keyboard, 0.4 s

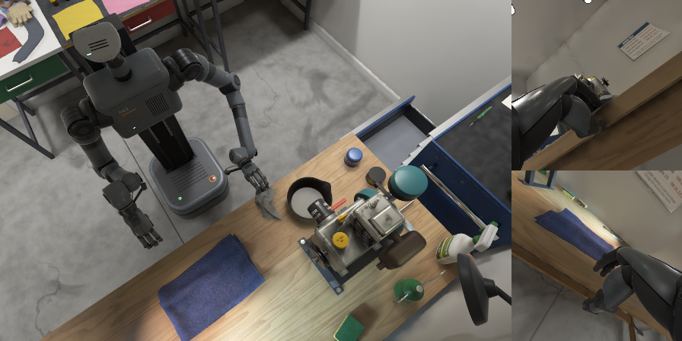R -451 1161 258, 10 99 -13, 54 -16 -83, 60, tips 17 9 124, 27 85 125, 6 85 125, -16 85 121. L -43 1253 460, 53 31 -79, -17 95 26, 27, tips 17 -25 124, 25 -68 125, 6 -70 125, -14 -68 121. Base. Camera 2045, -5 91 40, 100 5 0

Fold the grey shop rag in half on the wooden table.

L> a1 r2 w1 x8 thumb 0 -5 -1 index 0 3 -1 middle 0 2 0 ring 0 4 0
